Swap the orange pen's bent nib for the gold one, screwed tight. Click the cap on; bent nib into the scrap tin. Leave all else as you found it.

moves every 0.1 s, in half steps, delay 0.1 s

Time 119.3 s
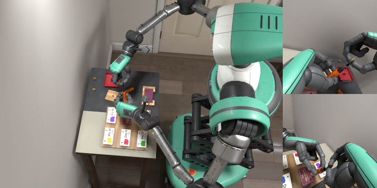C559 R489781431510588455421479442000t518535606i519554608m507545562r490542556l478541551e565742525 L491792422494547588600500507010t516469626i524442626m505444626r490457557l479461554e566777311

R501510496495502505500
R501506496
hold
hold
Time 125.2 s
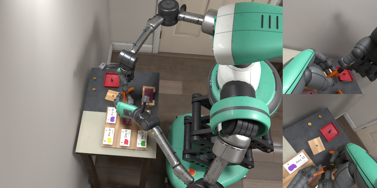C559 R492785429511589455463545581011t518528607i518565608m507544574r490539565l479539559e543735504 L491793422494547588600500507010t516469626i524443626m505444626r490457557l479461554e566776311

R498498502488408548500r500501501
R500498500488408548500
R498496500486408548500
R496496501486408548500e562504556
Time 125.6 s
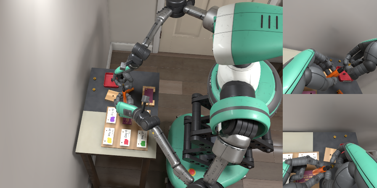C559 R491785429511589455406524525011t518528607i518565608m507544574r490540566l479539560e554737518 L491792422494547588600500507010t516469626i524443626m505444626r490457557l479461554e566776311

R496496501486408548500
R496496501488418544500e539496531
R496496503489430538500
R496496501488438534500
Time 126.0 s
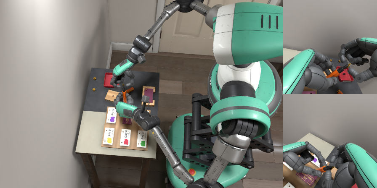C559 R491784429511589456406494465011t518528607i518565608m507544574r490540566l479539560e562736525 L491793422494547588600500507010t516469626i524443626m505444626r490457557l479461554e566776311

R494498501490442532500
R496498501492442531500
R498496498492442533500e500554484
R499496496491432538500e495580466
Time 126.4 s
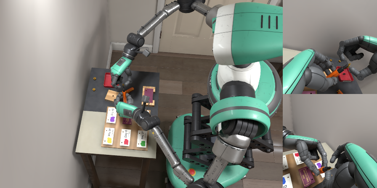C559 R490784429511589455428475435011t518528607i518565608m507544574r490540566l479539560e563743524 L491792422494547588600500507010t516469626i524443626m505444626r490457557l479461554e566776311

R500498498490418542500
R500498498488410546500
R499496496489408550500
R501496496490420546500
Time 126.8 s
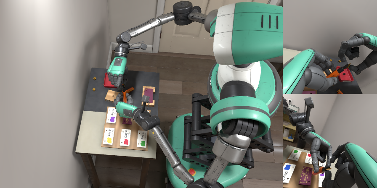C559 R490783429510588453495454412011t518528607i518565608m507544574r490540566l479539560e556755512 L491793422494547588600500507010t516469626i524443626m505444626r490457557l479461554e566776311

R502496498493438535500
R502498500497460521500
R502498500499482508500
hold
